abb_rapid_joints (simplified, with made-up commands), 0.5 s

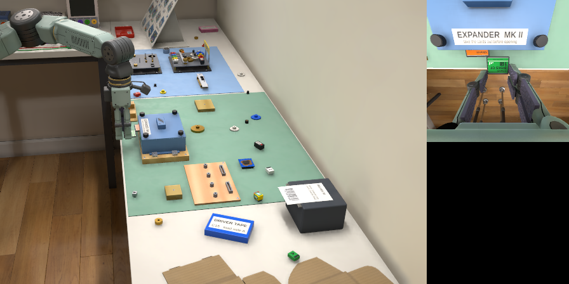R joints -34 108 93 84 72 89 -50, 789 -87 849, 0 1 -100, 0 -100 -1, 41. Torso joints 568. Base. Camera 771 -1515 1578, 18 86 -48, 98 -19 2
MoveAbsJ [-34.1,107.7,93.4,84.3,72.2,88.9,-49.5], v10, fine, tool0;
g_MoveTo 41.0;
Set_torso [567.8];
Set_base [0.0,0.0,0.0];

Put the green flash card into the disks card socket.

MoveAbsJ [-31.6,107.3,93.8,81.8,72.5,88.9,-49.4], v40, fine, tool0;
g_MoveTo 35.1;
Set_base [-0.1,0.0,0.0];
